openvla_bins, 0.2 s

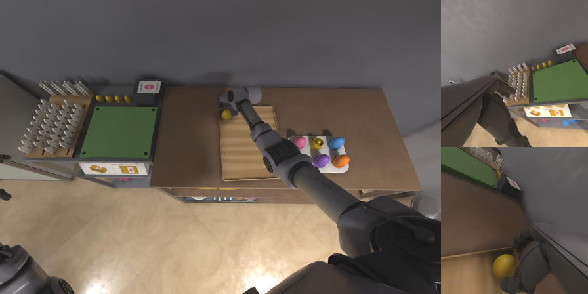R 32 -187 942, 0 38 92, -76 -60 25, 59, tips 15 10 124, 24 83 125, 5 84 126, -11 40 66, -27 38 59. L -583 80 492, 0 38 92, 49 81 -33, 96, tips 15 12 123, 26 -105 124, 5 -106 125, -16 -106 122, -40 -102 103. Camera 851, 0 -38 -92

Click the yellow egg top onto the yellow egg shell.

127 132 139 128 128 128 154 128 129 128 128 127 128 128 128 128 128 128 128 128 128 128 128 128 128 128 128 128 255 128 128 128 128 128 128 128 128 128 128 128 128 128 128 128
